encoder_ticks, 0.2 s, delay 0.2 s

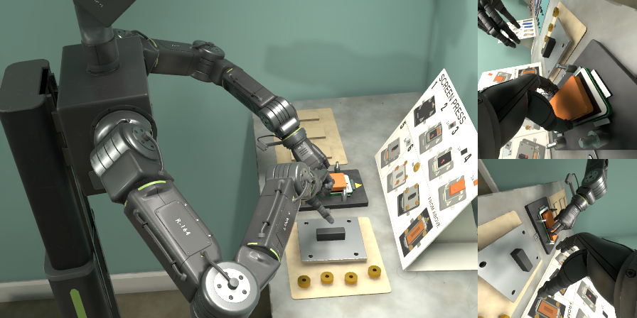R joints 40 61 -55 130 49 -49 -26, 466 -146 127, 56 -9 -82, 16 99 0, 79, tips 13 -7 104, 20 83 105, 5 86 105, -8 34 55, -18 33 50. L joints 56 40 -82 106 44 -41 -17, 511 44 38, 47 6 -88, -13 99 0, 55, tips 13 -6 105, 20 -72 106, 5 -76 105, -9 -36 47, -18 -35 43. Torso joints 771. Base. Camera 143 -1103 992, 12 80 -59, 98 -19 -7
2506,2742,1420,3526,2607,1489,1749,79,13,-7,104,20,83,105,5,86,105,-8,34,55,-18,33,50,2689,2501,1117,3259,2549,1582,1849,55,13,-6,105,20,-72,106,5,-76,105,-9,-36,47,-18,-35,43,771,0,0,2048

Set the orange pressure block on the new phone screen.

2479,2723,1407,3502,2559,1508,1754,42,13,13,105,20,63,106,5,66,105,-8,34,55,-18,32,50,2692,2502,1117,3261,2551,1579,1848,62,13,-2,105,20,-75,106,5,-79,105,-9,-34,47,-18,-35,42,771,0,0,2048
